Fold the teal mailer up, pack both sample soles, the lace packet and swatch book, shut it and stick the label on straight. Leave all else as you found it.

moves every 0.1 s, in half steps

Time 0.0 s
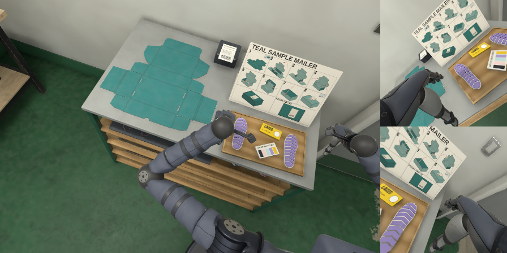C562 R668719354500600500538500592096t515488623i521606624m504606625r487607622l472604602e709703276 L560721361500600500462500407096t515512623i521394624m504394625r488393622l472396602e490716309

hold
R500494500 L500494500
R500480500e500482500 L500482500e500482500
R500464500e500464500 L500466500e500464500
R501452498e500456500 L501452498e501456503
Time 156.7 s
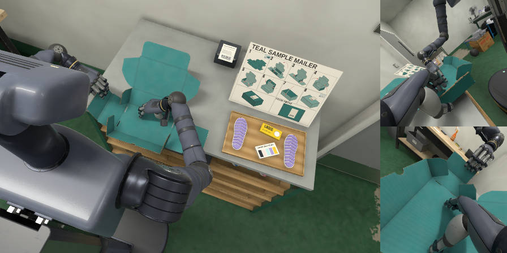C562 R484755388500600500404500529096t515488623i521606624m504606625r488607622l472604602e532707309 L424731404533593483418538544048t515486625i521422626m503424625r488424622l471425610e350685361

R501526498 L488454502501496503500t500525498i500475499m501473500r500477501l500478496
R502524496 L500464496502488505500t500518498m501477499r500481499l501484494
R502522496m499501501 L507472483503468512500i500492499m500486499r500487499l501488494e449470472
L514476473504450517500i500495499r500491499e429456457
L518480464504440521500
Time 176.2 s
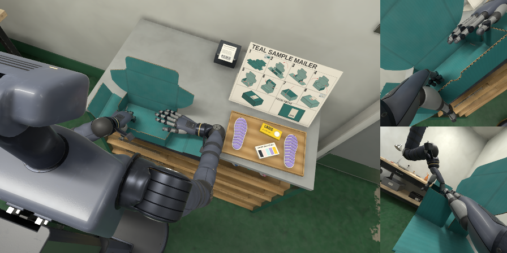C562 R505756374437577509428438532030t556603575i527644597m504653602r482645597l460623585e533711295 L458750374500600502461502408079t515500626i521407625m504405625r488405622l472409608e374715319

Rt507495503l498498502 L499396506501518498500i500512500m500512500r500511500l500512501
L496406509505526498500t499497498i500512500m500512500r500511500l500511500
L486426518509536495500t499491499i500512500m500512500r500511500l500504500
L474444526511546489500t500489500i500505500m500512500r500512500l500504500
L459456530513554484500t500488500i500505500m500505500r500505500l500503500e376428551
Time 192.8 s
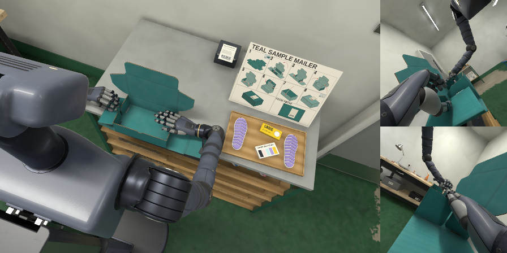C562 R504756373437577510428438530028t549606574i527644597m504653602r482645598l461623586e532712294 L442741392575562477441578520034t515477624i521429626m504428625r487428622l472426609e357698350

R500518496l498497503 L534486491509500530500
L536488492511500531500
L536490492510498533500
R499518497 L531494494511498535500
L521496496511500535500e488466532
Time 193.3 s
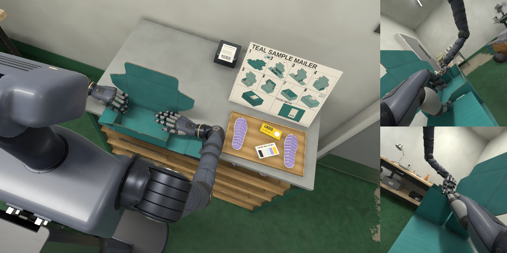C562 R504756373437577510428438530028t549606574i527644597m504653602r482645598l460622586e532712294 L450739389552584484420554526034t515478625i521429626m504428625r487428622l472426609e352692355

Rl499498501 L514498497510500533500e493464536
L509500499510500533500
Rl499499501 L507502499510500533500
Rt502498502l499498503 L509504499510500533500
Rl499497503 L508510501510500533500t501501499
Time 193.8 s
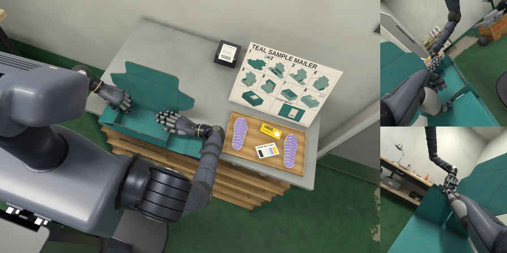C562 R504756373437577510428438531028t548606574i527644597m504653602r482645598l460623585e532711294 L451740389523597493407524530034t515478625i521429626m504428625r487428622l472426609e352684364

Rl499498502 L506518501510500533500
L506526501508500527500
Rt503499501l499500501 L504530502505500519500
L502532501504500510500t500500501
L502534501502500505500
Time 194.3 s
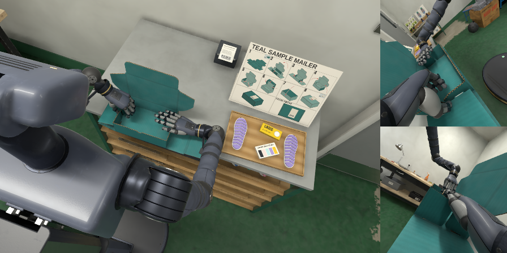C562 R504756373437577510428438530028t548606574i527644597m504653602r482645598l460624584e532711294 L451746389501600500405501531034t516478624i521429626m504428625r487428622l472426609e358684368

Rl499499501 L502534501
Rt503498501l499498502 L501532503
Rl498499501 L501526503
Rl498497503 L501514503
Lt499500500
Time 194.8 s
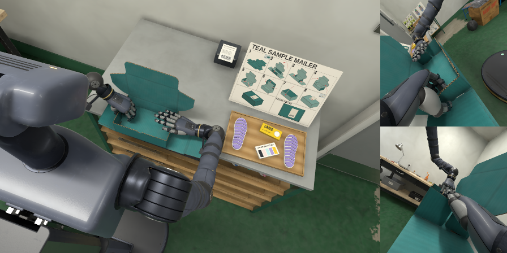C562 R504756373437577510428438531028t547606574i527644597m504653602r482645598l460624583e532711294 L451753389500600500405500530035t516478624i521429626m504428625r487428622l472426609e360686367

Rt503499501l499497503
Rl499497503
L500492500
L498474499
Rl499497503 L496456500
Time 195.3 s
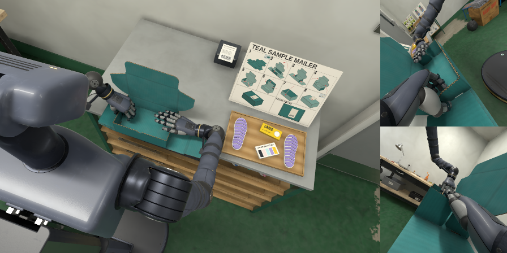C562 R504757373437577510428438531027t548606574i527644597m504653602r482645598l460622585e532711294 L451750388500600500405500531034t515478624i521429626m504428625r487428622l472426609e359685368

L495444502
Rt503498502 L495434502
Rl500499502 L494424504
L488424508499498497500
L474436511498496495500
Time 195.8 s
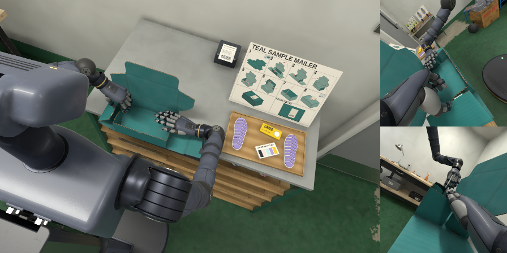C562 R504756373437577510428438531028t549606575i527644597m504653602r482645598l460623585e532711294 L449733389501600501405500530034t515478624i521429626m504428625r487428622l472426609e353678370

L455452513494492489500
Rl499498502 L435470520492490477500e428460460
L420486525491490470500
Rt503498501l499498502 L417500526492492468500
L419514526491494466500
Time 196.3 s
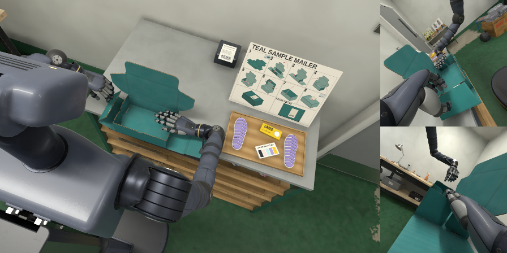C562 R504756373437577510428438531028t548606575i527644597m504653602r482645598l461623585e532711294 L431723393523597496405523522034t515478624i521429626m504428625r487428622l472426609e336668359

L420526529490496461500
Rt503499501 L435526525493496466500
L468516514
Rl498498502 L493508506500500496500
L504504502500500500500
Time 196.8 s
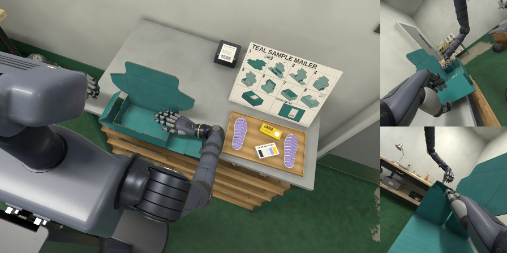C562 R504756373437577510428438531028t549606574i527644597m504653602r482645598l460623585e532711294 L419727397544589492412545518034t515478624i521429626m504428625r487428622l472426609e331669351

hold
Rt503498501
hold
L499506502498500499500
Rt503499501 L493532495496502485500
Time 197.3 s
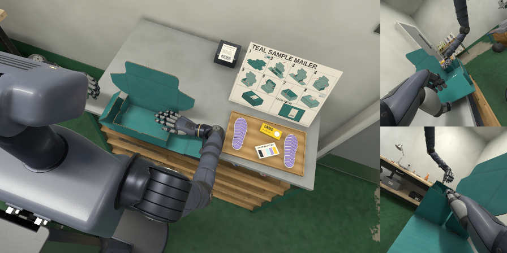C562 R504756373437577510428438531028t548606574i527644597m504653602r482645598l460623585e532711294 L419727397544589492412545517034t515478624i521429626m504428625r487428622l472426609e331670351

L485564489494502467500
Rl500499502 L482576486492500462500
L485574489493500466500
Rt502498501 L494568493493500475500
Rt502498501l499498502 L501562494494502482500
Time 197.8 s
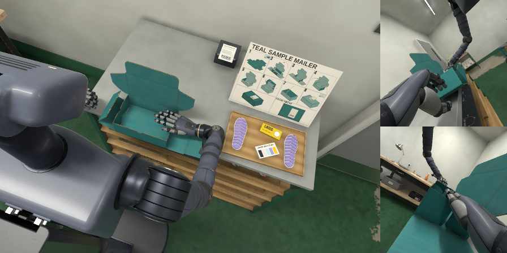C562 R504756373438577510428438530028t549606574i527644597m504653602r482645598l460624584e532711294 L416745394568572487430570515034t515478624i521429626m504428625r487428622l472426609e341687346

Rl499497503 L504556495497504486500
Rt502499501 L506552496498504490500
Rl499497503 L510548496499504493500
Rt502499501l499498502 L515542496498504495500
Rt501499501 L524524495
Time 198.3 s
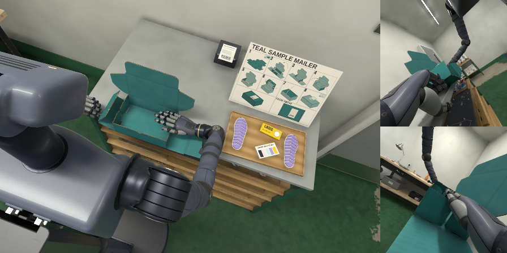C562 R504756373438577511428438530028t550605574i527644597m504653602r482645598l460622586e532711294 L418758392575564483438577515034t515478624i521429626m504428625r487428622l472426609e355697349

L529506493
Rl499499500 L529490493
Rl499499500 L525482493
Rl499499500 L523478497
Rt502499501l498499499 L524476499
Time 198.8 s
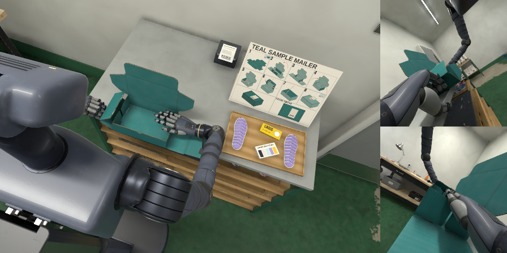C562 R504756373438577510428438530028t548606574i527644597m504653602r482645598l461622586e532711294 L425755389575564483438577515034t515478624i521429626m504429625r487428622l472426609e354698347

Rl498499498 L525476502500502500500
Rl498500498 L525478507500504500500
Rl498501497 L528482512500504500500
Rl499500498 L529486514500506500500
L530486515500506500500
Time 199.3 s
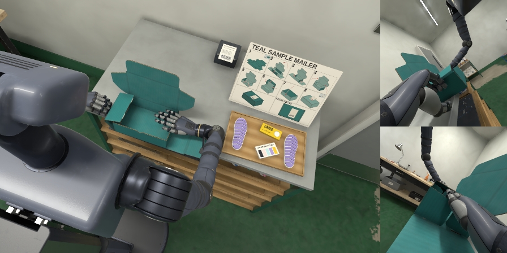C562 R505757373437577509428438531027t547606574i527644597m504653602r482645598l459624582e532711294 L432750391574564480438577518034t515478624i521429626m504429625r487428622l472426609e354697349

Rl499497502 L533488514500506500500
Rt503498502l499499502 L535492509
Rr500499500 L534492502500502500500
Rr500500499l500499502 L526490496e499498506
Rr500500499l500499503 L517486496m499499501
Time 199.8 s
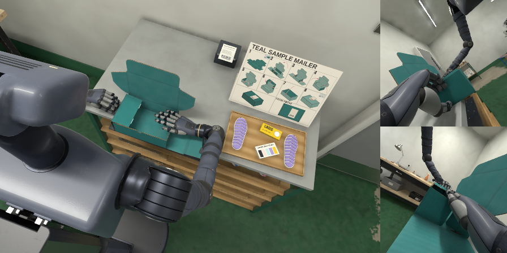C562 R504757373437577509428438531027t547606574i527644597m504653602r482644598l459624582e532711295 L440746392574564477439577520034t515478624i521429626m504429625r487428622l472426609e358698352

Rt503498502 L510482498
Rl500498503 L505476498
Rl500497504 L507478499499500502500
Rl500496505 L514480497500500504500
Rl500497504 L521486496501500507500i500498500m500498500
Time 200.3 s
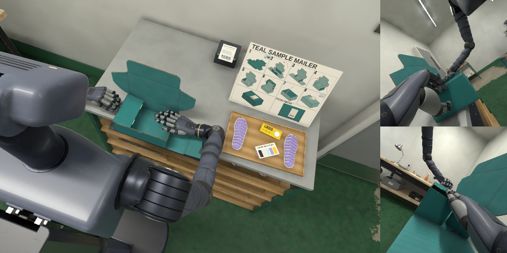C562 R504757373437577509428438531028t547606574i527644597m504653602r482645597l460624584e532711294 L442741391572565478438576520032t515478624i521431625m503431625r487428622l472426609e355696352

L527490494502500510500m500496501
Rt503499501l499497503 L534496493505500513500i500495501
L534500493506500518500i500494501m501494502
Rl499497503 L532500492508500523500i500493501m501493502
Rl500499502 L529496493508500527500i500492501
